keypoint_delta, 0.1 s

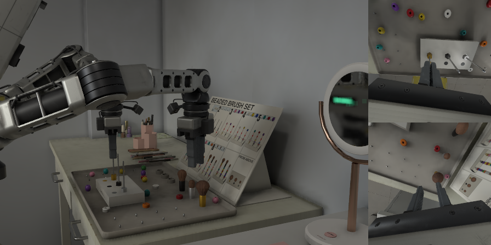R 30 260 996, 0 100 1, 52 -1 85, 31. L -217 281 1161, 0 100 0, 23 0 -97, 3. Base. Camera 1147, 0 16 99, 100 0 0

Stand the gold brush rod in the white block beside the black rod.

R500500500 L500506500499501504501501496 B500500500
